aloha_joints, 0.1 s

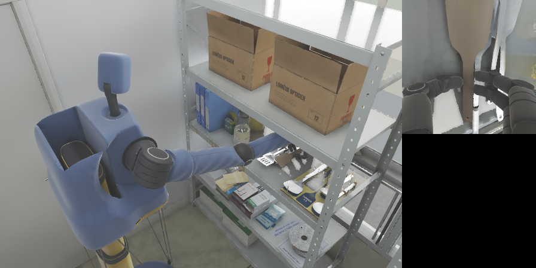R joints 62 -4 20 32 19 -96 -111, 1089 -191 1018, -3 38 -93, 8 93 37, 20, tips 0 -23 159, 15 20 161, -15 19 161. Torso joints 929. Base. Camera -280 -1053 2371, 46 64 -62, 80 -60 -3
[1.079, -0.070, 0.355, 0.555, 0.333, -1.674, -1.937, 0.13, 0.000, -0.023, 0.159, 0.015, 0.020, 0.161, -0.015, 0.019, 0.161, 0.929, 0.000, 0.000, 0.000]

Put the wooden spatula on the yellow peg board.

[1.079, -0.069, 0.355, 0.554, 0.333, -1.673, -1.936, 0.03, 0.000, -0.019, 0.157, 0.015, 0.015, 0.159, -0.015, 0.017, 0.159, 0.929, 0.000, 0.000, 0.000]
